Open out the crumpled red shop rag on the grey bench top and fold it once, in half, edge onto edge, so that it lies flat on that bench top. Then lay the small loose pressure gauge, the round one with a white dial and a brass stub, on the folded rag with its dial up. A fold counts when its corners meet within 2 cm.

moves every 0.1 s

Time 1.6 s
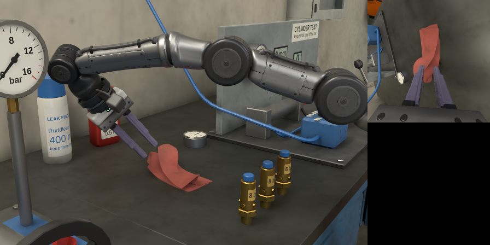C516 R477578452556576532434565462021e515525419

R496506501502501498500
R499502500
hold
R500500500500500500500
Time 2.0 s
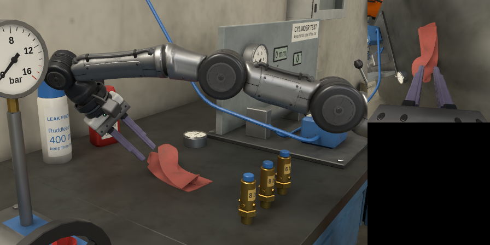C516 R477579452557575532434566463021e513531419

R501503502500500500503
R506511505
R511516507
R515513508
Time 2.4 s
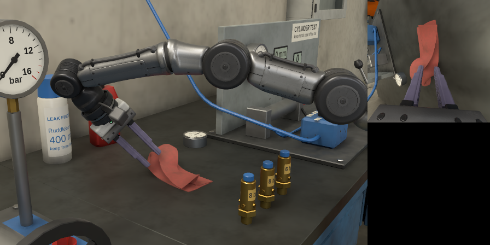C516 R480584455557575532435566463024e514527420

R517509509
R517506509
R514503507
R507501504
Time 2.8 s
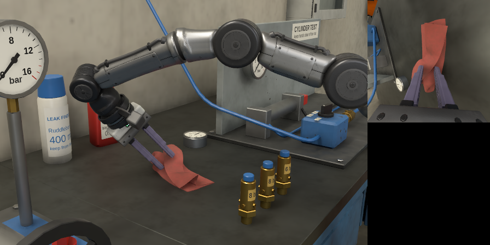C516 R486586458557575532434566463024e519518422

hold
hold
R500500500500500500490
R500500500500500500490
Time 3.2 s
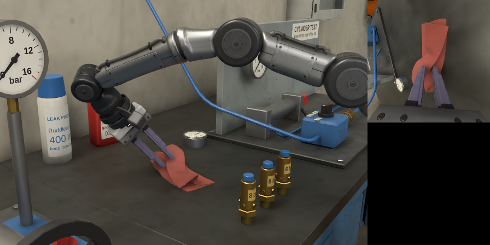C516 R487586458557575532434566463014e519518422

R500500500500500500495
hold
hold
hold
R499500500500500500495
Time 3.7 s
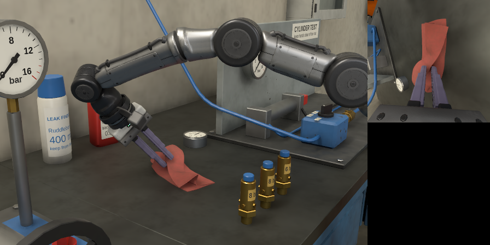C516 R487586458557575532434566463011e519518422

R499500500500500500495
R500500500500500500495
hold
hold
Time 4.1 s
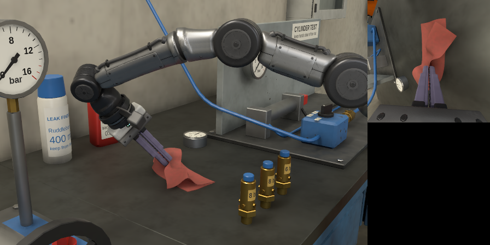C516 R487586458557575532434566463002e519518422

hold
R500490500
R500479500
R501467500
R503460500500500500500
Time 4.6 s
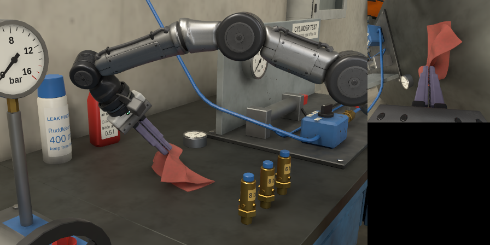C516 R487577458557576532434565463002e521514422

R503462499497498504500
R504469499493495507500
R504475498491493510500
R505478497490492511500
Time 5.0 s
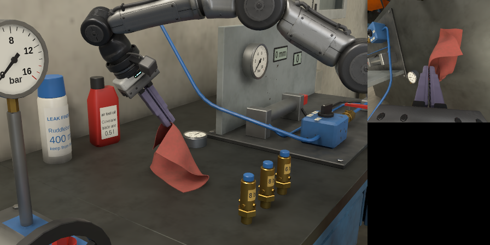C516 R489563458547584529431555453002e529501422

R505478497490491512500
R505477498490491512500
R506477497490492512500
R506478497490492511500
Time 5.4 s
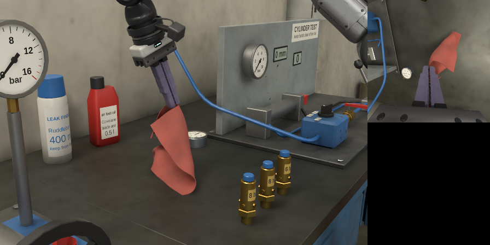C516 R491553457527594520430534437002e543487422

R506478497490492511500
R506477497490492511500
R505477497490492511500
R505480496491493510500
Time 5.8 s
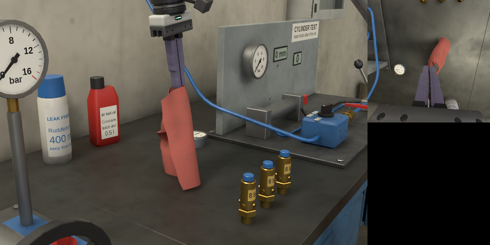C516 R494543455509599507435511425002e555479422

R504484497493494508500
R503489498496496506500
R501494499498498503500
hold
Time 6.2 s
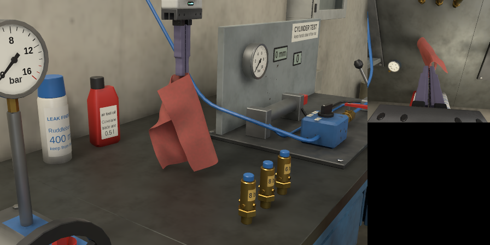C516 R495538454500600501440500420002e561476422

hold
hold
hold
hold
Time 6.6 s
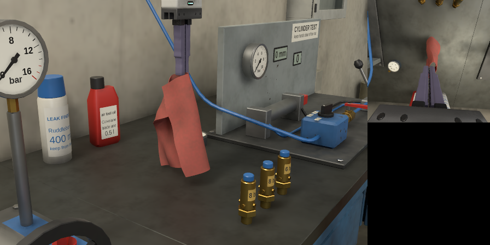C516 R495537454500600500440500420002e561476422

hold
hold
hold
hold
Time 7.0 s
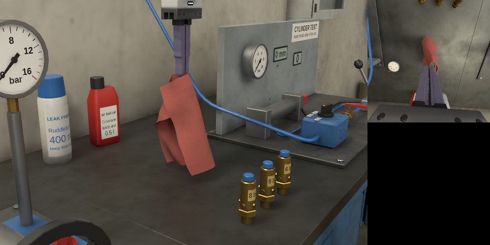C516 R495537454500600500440500420002e561476422

hold
hold
hold
hold
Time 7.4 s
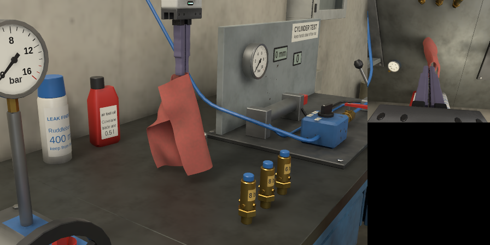C516 R495537454500600500440500420002e561476422

hold
hold
hold
hold
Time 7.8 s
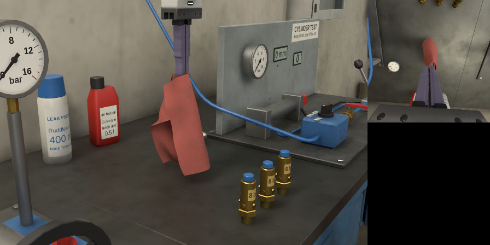C516 R495537454500600500440500420002e561476422

hold
hold
hold
hold
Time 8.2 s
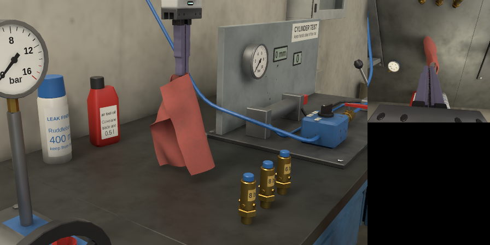C516 R495537454500600500440500420002e561476422

hold
hold
hold
hold
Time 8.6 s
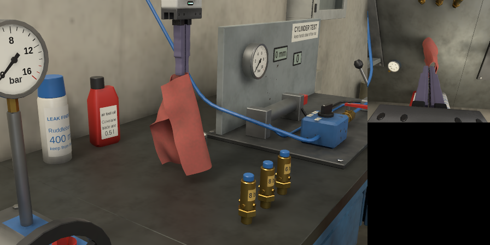C516 R495537454500600500440500420002e561476422

hold
hold
hold
hold
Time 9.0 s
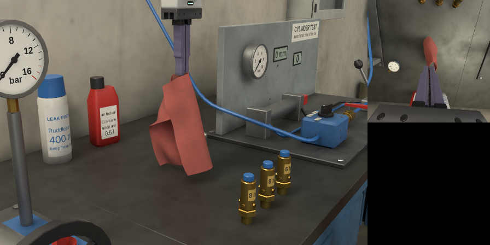C516 R495537454500600500440500420002e561476422

hold
hold
hold
hold
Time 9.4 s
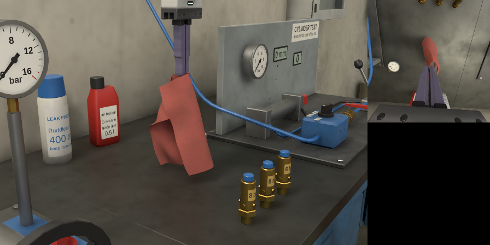C516 R495537454500600500440500420002e561476422

hold
hold
hold
hold
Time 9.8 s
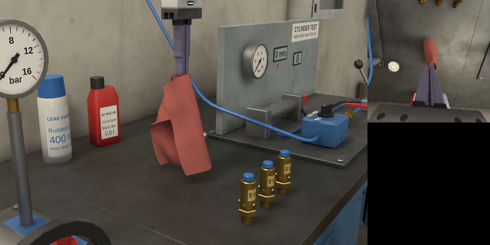C516 R495537454500600500440500420002e561476422

hold
hold
hold
hold
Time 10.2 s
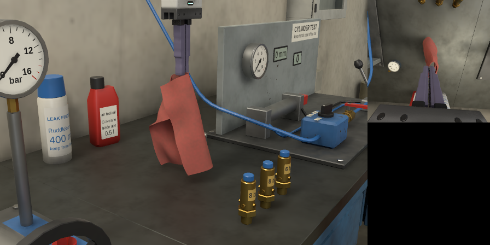C516 R495537454500600500440500420002e561476422

hold
hold
hold
R510500503
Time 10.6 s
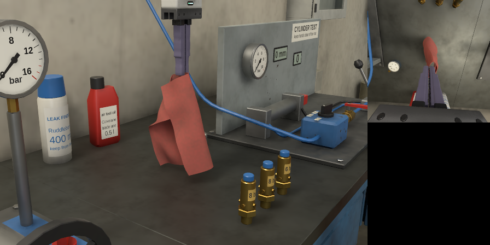C516 R495537454500600500440500420002e561476422

R520499507
R531498512
R541499515
R545498516
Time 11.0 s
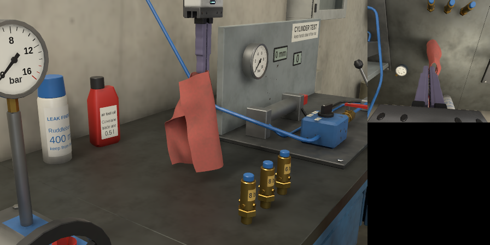C516 R508537459499600500440500420002e571472421

R544499516
R530505511
R513511505
R494513499
